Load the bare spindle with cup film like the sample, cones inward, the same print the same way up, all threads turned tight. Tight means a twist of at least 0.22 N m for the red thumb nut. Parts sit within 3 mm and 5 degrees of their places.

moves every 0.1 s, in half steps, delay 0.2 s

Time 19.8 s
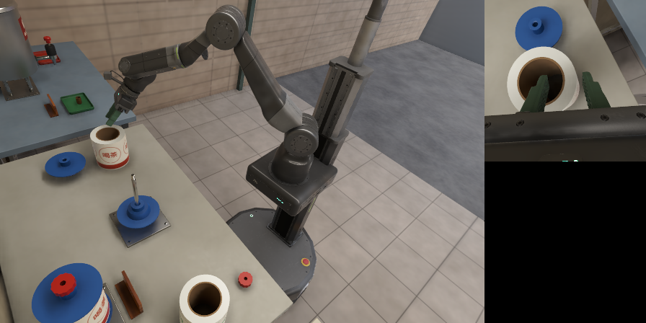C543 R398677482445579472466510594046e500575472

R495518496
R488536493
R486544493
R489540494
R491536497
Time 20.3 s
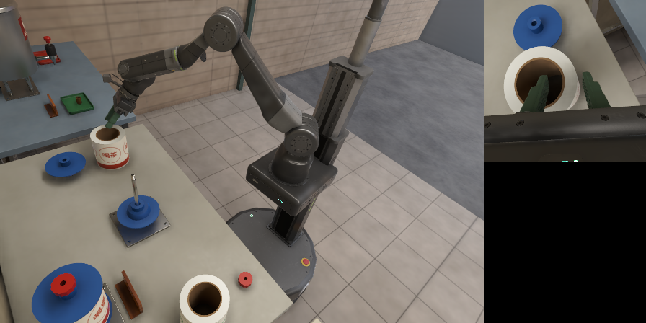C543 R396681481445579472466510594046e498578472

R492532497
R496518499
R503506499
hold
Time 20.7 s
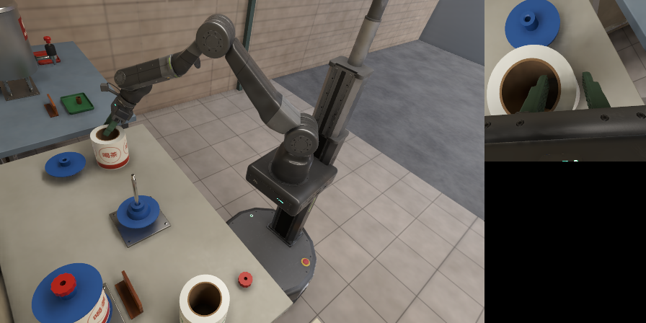C543 R393689480445579472466510594046e493583472

R503500499500500500460
R502500501500500500460
R502500501500500500460
hold
hold
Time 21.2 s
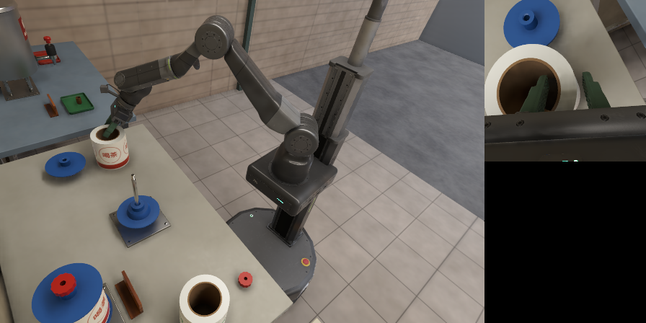C543 R393690480445579472466510594046e493583472

R503502499500500500468
hold
hold
hold
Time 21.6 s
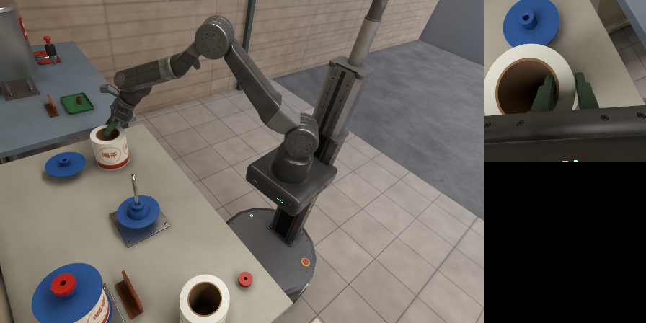C543 R393690480445579472466509594027e493583472

hold
R503478497
R505452493
R512420479497496501500
R524406464497490501500
R530408447497486501500
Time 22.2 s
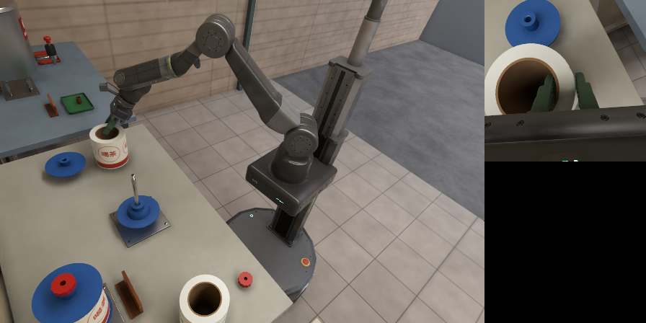C543 R393686480445579473466509594027e495581471

R536420432497484501500
R538426425497482501500
R540428425497482501500
R540428427498482499500
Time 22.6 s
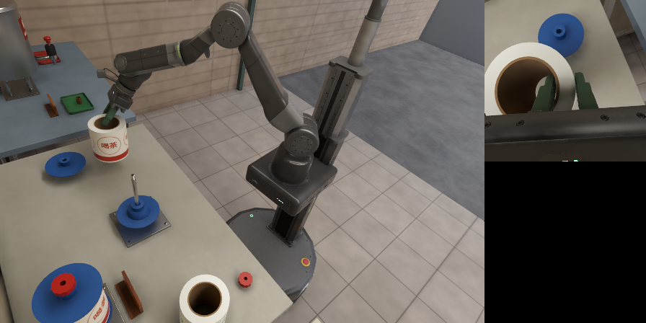C543 R400666467449579467456509589026e508568464

R540428425498482499500
R540426425496482500500
R540426425496482500500
R540428427498482499500
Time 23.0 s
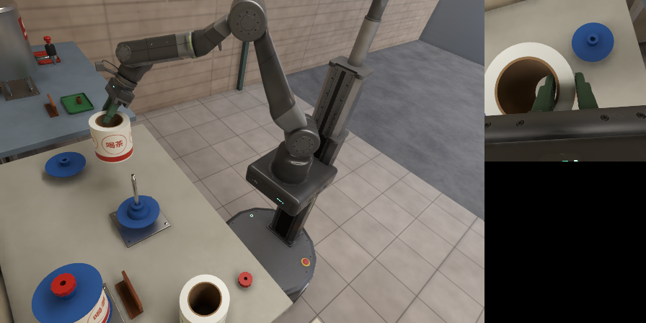C543 R407653453453579461445508583026e516562459

R540428425498482499500
R540430427496482500500
R538434433496482500500
R530446447498486499500
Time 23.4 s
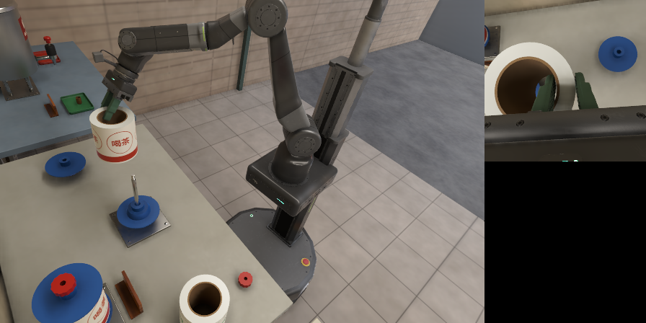C543 R416637434460579454433509574026e528555454

R522460463498492499500
R513480481
R506492496498498499500
hold
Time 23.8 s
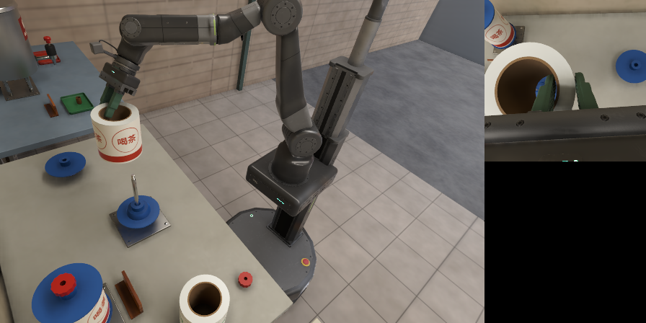C543 R421628424464579451427509568026e532553452

R504496501496500499500
hold
hold
R504496501497500497500
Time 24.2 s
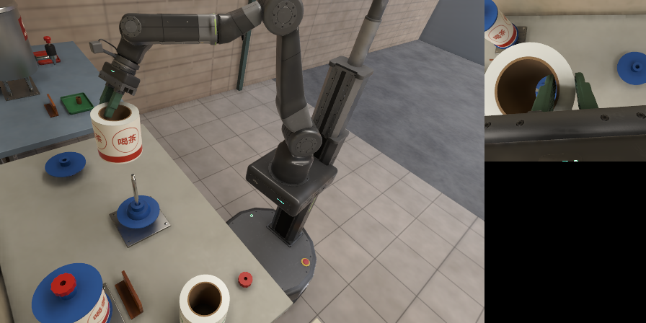C543 R421627424464579450426509567026e532553452

hold
R510498489
R524498469500500500500
R541498447501500498500
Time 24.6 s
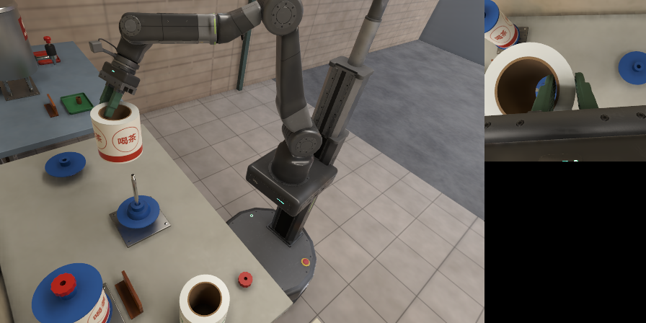C543 R421627424465579450427510567026e532553452

R552502428503500497500
R549524431502500494500
R538558450
R522586476499498497500
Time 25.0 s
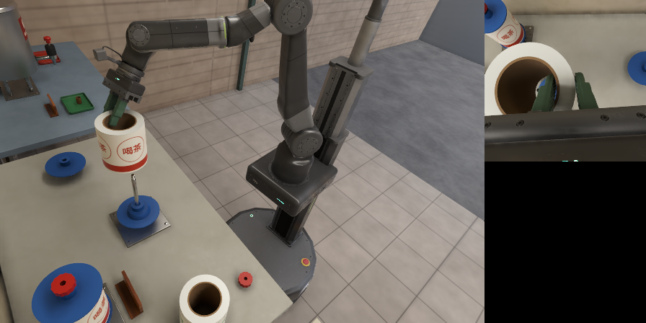C543 R428628413464580452427508568026e538551449

R511600493
R506602500
R503600503
R505586504
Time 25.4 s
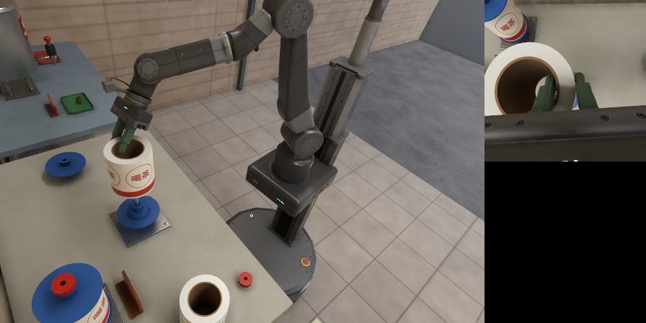C543 R433645406465581453426508567026e535553445

R506564502
R506536502499500497500
hold
hold
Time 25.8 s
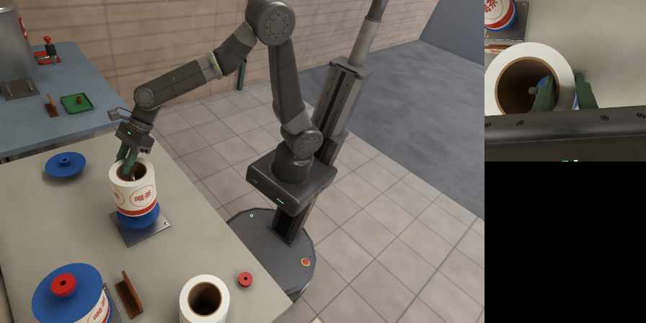C543 R433665406465581453426508567026e524558442

hold
hold
R503510499
R503522499
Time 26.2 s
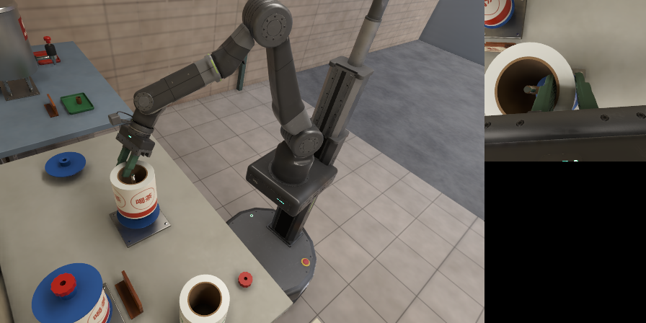C543 R433666406466581453426508567026e524558442

R504528501
R504526501
R504522501
R504520500
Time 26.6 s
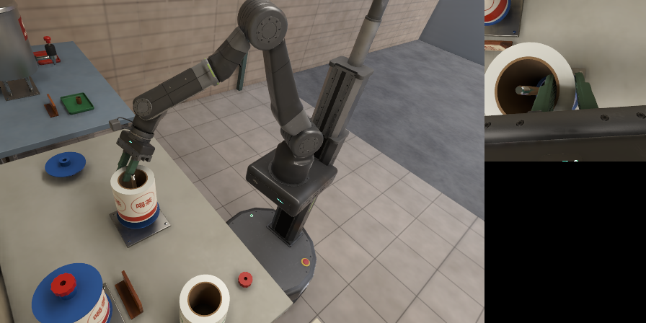C543 R433672406466581453426508567026e522560441

R504514501
R504512500502500501510
hold
hold
